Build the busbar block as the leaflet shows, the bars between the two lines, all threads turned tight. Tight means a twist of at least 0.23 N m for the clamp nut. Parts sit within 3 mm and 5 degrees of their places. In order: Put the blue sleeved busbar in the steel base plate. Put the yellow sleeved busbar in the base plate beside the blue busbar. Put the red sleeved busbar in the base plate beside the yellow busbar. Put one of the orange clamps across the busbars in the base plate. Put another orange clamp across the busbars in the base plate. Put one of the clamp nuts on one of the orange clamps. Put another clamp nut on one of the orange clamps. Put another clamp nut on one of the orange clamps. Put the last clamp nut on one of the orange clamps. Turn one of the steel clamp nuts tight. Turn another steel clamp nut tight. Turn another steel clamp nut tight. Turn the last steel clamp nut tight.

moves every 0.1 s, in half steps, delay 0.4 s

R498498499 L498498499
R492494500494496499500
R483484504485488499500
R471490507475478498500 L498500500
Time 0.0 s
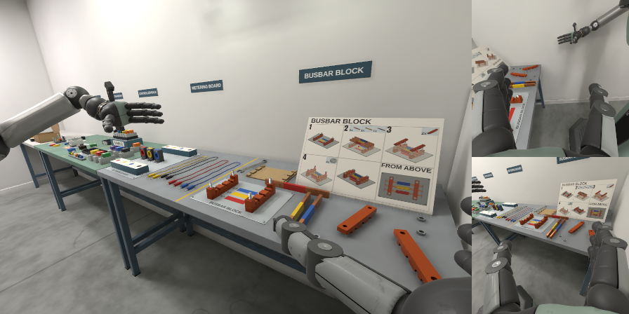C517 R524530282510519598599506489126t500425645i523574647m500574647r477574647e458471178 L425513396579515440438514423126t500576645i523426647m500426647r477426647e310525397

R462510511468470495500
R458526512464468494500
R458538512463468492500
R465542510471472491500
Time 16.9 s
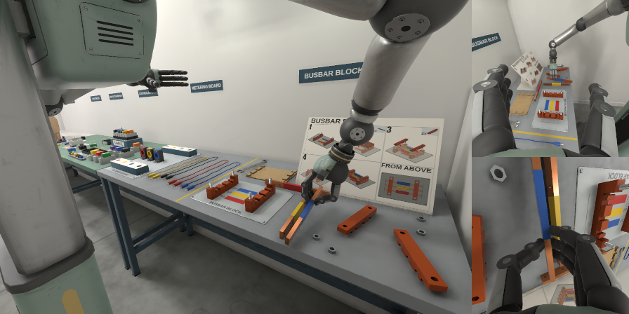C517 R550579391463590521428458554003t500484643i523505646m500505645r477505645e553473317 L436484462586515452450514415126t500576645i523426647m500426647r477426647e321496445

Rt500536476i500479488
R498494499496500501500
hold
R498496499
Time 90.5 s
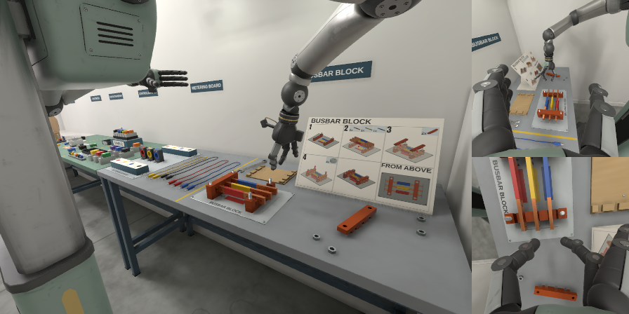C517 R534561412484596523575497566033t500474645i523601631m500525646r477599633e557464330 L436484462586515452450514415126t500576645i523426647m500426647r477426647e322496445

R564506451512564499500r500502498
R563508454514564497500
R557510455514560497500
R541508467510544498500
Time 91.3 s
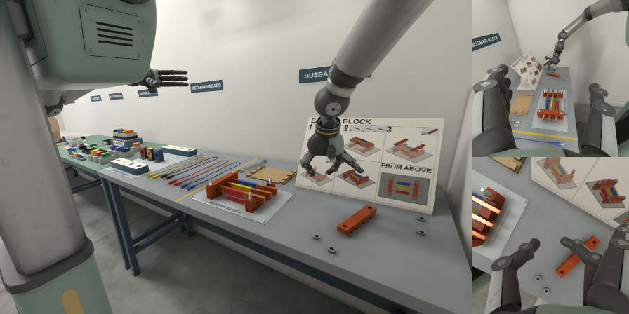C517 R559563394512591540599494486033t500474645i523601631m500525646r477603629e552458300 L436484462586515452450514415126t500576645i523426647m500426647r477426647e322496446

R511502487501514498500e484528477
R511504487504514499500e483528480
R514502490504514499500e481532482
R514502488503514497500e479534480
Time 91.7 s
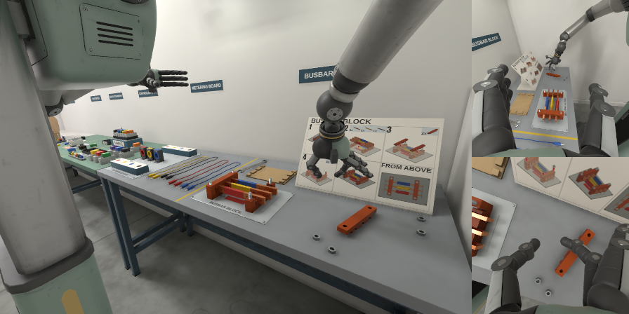C517 R563564393518590541596492475033t500474645i523601631m500525646r477603629e549462297 L436484462586515452450514415126t500576645i523426647m500426647r477426647e322496446

R519506483503520495500e474540478
R526510479505526495500e468546477
R528512479507530494500e466546477
R529512476507530494500e467544481
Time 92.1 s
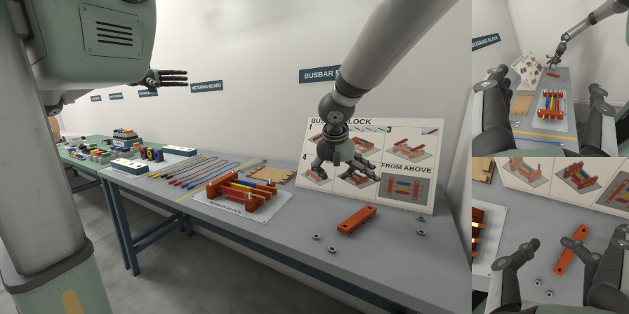C517 R566565390524588540592492463033t500474645i523601631m500525646r477603629e545468292 L436484462586515452450514415126t500576645i523426647m500426647r477426647e322496446

R539522472506540492500e459556483
R551536465507552488500e441580487
R547552466507548488500e431592496
R531560474506534490500e434588508
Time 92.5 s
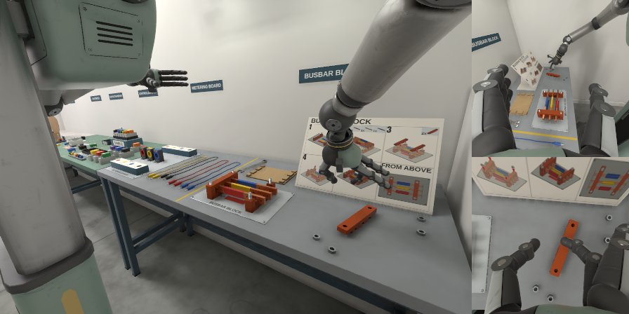C517 R572568386534586538583491445033t500474645i523601631m500525646r477603629e538477287 L436484462586515452450514415126t500576645i523426647m500426647r477426647e322496446

R517548486502520493500e449566512
R505528495501508496500e472538511
R500510502e487516507
hold
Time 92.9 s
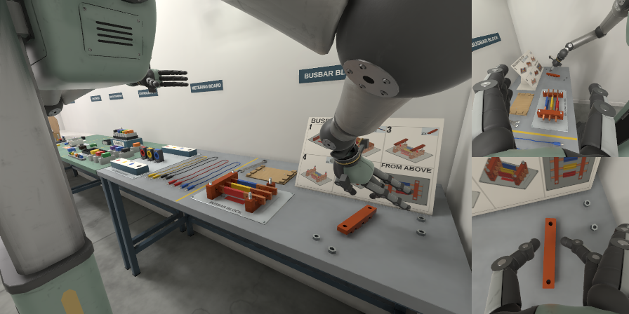C517 R582578379551581528561489421033t500474645i523601631m500525646r477603629e525495286 L436484462586515452450514415126t500576645i523426647m500426647r477426647e322496446

hold
hold
hold
hold
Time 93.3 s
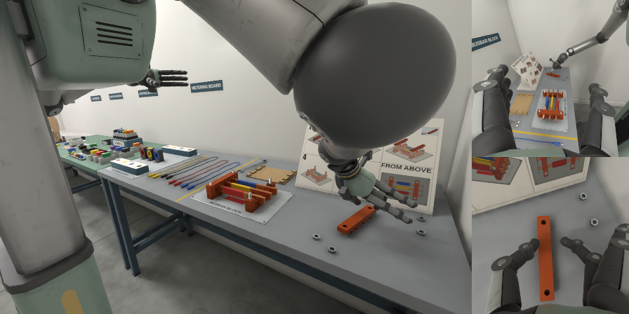C517 R583582379553580526557488419033t500474645i523601631m500525646r477603629e521500287 L436484462586515452450514415126t500576645i523426647m500426647r477426647e322496446

hold
R498498500
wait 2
R494512501t500499500m500501500e485518508
R489524505t500497500m500503500e472532513
R488532503e477530514
R490534502e489520515
R494532501e495514514
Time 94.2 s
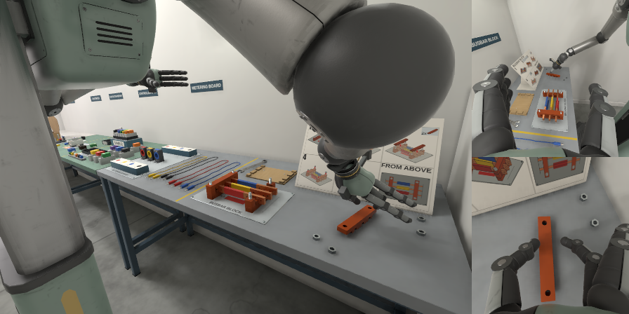C517 R583582379554580526558488419033t500474645i523601631m500525646r477603629e520501288 L436484462586515452450514415126t500576645i523426647m500426647r477426647e322496446

R496524501m500501500e497510511
hold
hold
R500498498
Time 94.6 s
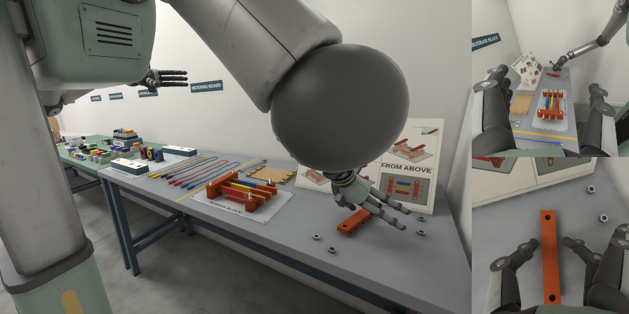C517 R581589380553580526558488419038t500471645i523601631m500527647r477603629e516506290 L436484462586515452450514415126t500576645i523426647m500426647r477426647e322496446

hold
hold
hold
Rt500503500i500502498m500497500
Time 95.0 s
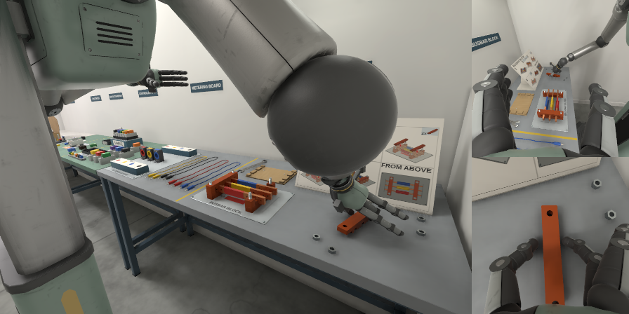C517 R581592380554580526558488419039t500471645i523601631m500528647r477603629e516507291 L436484462586515452450514415126t500576645i523426647m500426647r477426647e322496446

Rt500506500m500493500
Rt500510500m500490500
Rt500504499i500502498m500493498r500499501
Rt500518494i500500499m500474489r500495504
Rt500530485i500498502m500456473r500494505
Rt500540475i500495504m500448458r500494505
Rt500539476i500494504m500449460r500494505
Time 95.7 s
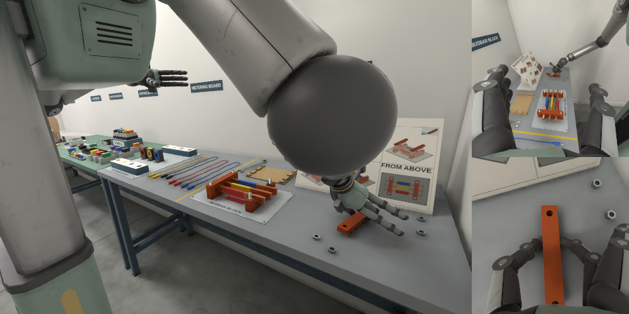C517 R581592380554580526558488419026t500477645i523600632m500521647r477603629e516507291 L436484462586515452450514415126t500576645i523426647m500426647r477426647e322496446

Rt500540475i500494504m500448459r500494505
Rt500539476i500494504m500448459r500493505
Ri500493504r500493504
Ri500493504r500493504
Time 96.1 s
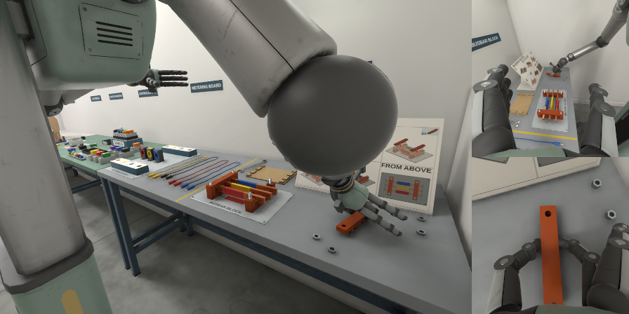C517 R581592380553580526558488419020t500480643i523595636m500518645r477596634e516507291 L436484462586515452450514415126t500576645i523426647m500426647r477426647e322496446

Ri500493504r500493504
Ri500493503r500493504
R494486501i500494503r500493504
R485464506
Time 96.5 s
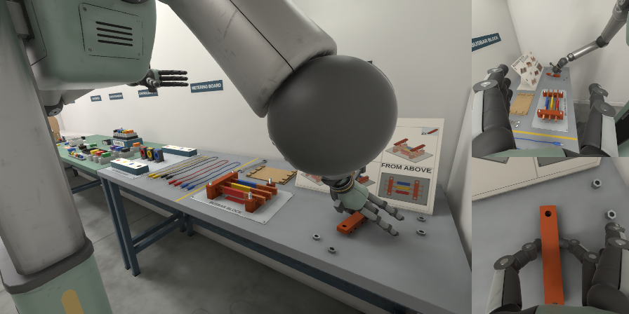C517 R581592380554580526558488419020t500480643i523587641m500518645r477588640e516507291 L436484462586515452450514415126t500576645i523426647m500426647r477426647e322496446

R465448519498496500500i500497501r500496502
R438440534498492499500e502492489
R415442549500490498500e501498496
R403452557500488500500e498506507
